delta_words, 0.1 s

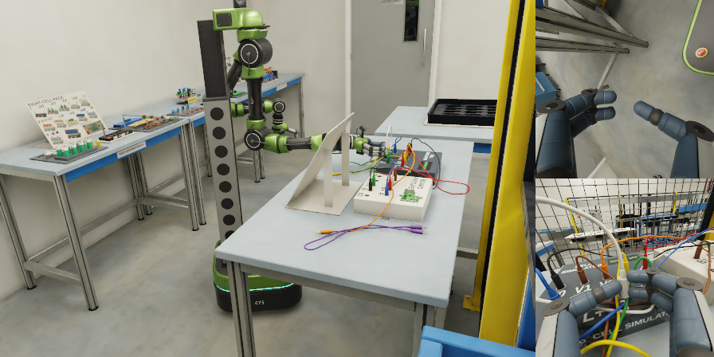R 447 551 1647, 75 10 -65, -65 -1 -76, 5, tips 0 -12 128, 12 11 130, -12 10 130. L 91 699 2318, 55 83 3, -83 55 -4, 21, tips 0 20 130, 12 -18 131, -12 -18 131. Base. Camera 1505, -3 36 93, 100 7 0

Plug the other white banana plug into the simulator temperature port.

R right 18 up 3 near 10 close 5t500507497i500494497m500494497 L right 0 tipaway 0 close 1t500500500i500500500m500500500 B500500500
